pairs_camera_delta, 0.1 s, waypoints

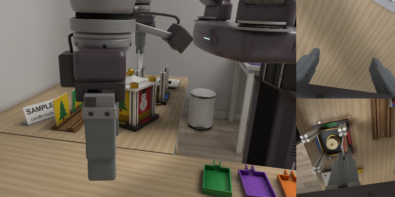R -28 -173 941, -3 95 31, -98 -9 17, 2. L -53 58 328, -3 95 32, 8 32 -94, 94. Base. Camera 314, 3 -95 -32

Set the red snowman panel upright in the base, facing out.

R: position x=-1 y=+33 z=+10 rotation rx=+0.6 ry=-0.1 rz=-0.6 grip=-1 | L: position x=+0 y=-1 z=+1 rotation rx=-0.1 ry=+0.0 rz=+0.1 | base forward=+0 left=+0 turn_left=+0.0
